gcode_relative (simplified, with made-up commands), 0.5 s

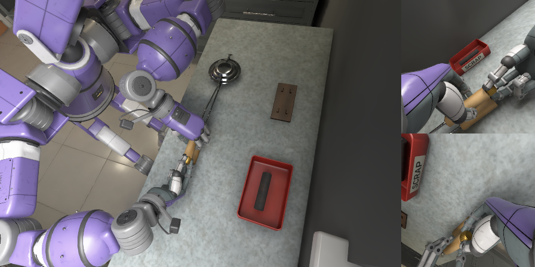R 497 -71 64, -22 98 0, 4 1 -100, 15, tips 14 29 124, 24 59 126, 6 59 125, -10 41 61. L 487 -17 71, 0 -1 -100, -99 -14 0, 18, tips 15 -28 124, 21 -61 125, 4 -61 125, -13 -60 121. Base. Camera 714 -174 633, -35 30 -89, 84 52 -16

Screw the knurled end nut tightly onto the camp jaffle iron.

T1 G91 G1 X-0.8 Y0.4 Z0.5 A-20.4 B56.5 C-11.0 S0.6
T1 M100 (thumb) 0.2 1.6 -0.8
T1 M100 (index) -0.2 -1.2 -1.1
T1 M100 (ring) 0.0 1.3 -4.3
T2 G91 G1 X0.0 Y0.0 Z0.0 A0.0 B0.0 C0.0 S3.8
